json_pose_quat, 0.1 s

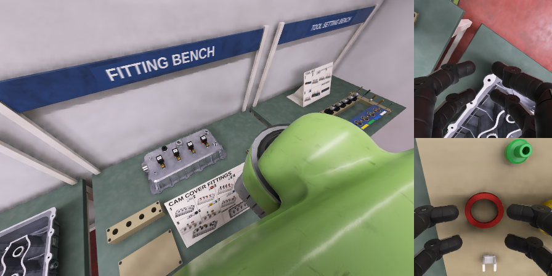R 115 -709 35, 0 0 -100, 13 99 0, 46, tips 19 -31 131, 18 31 131, -18 31 131, -18 -31 131. L 151 489 168, 0 0 -100, -41 91 0, 16, tips 18 16 147, 18 -16 147, -18 -16 147, -18 17 147. Base. Head -38 52. Camera 90 -49 814, 49 -38 -78, -61 -79 0
{"right": {"position": [0.115, -0.709, 0.035], "rotation": [0.001, -0.067, -0.998, 0.000], "gripper": 0.046, "thumb": [0.019, -0.031, 0.131], "index": [0.018, 0.031, 0.131], "middle": [-0.018, 0.031, 0.131], "ring": [-0.018, -0.031, 0.131]}, "left": {"position": [0.151, 0.489, 0.168], "rotation": [0.002, 0.211, -0.978, -0.002], "gripper": 0.016, "thumb": [0.018, 0.016, 0.147], "index": [0.018, -0.016, 0.147], "middle": [-0.018, -0.016, 0.147], "ring": [-0.018, 0.017, 0.147]}, "base": [0.000, 0.000, 0.000], "head": [-0.662, 0.900]}

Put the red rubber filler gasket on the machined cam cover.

{"right": {"position": [0.116, -0.708, 0.032]}, "left": {"rotation": [0.002, 0.211, -0.978, -0.001], "gripper": 0.017, "thumb": [0.019, 0.016, 0.147], "index": [0.018, -0.017, 0.147]}}
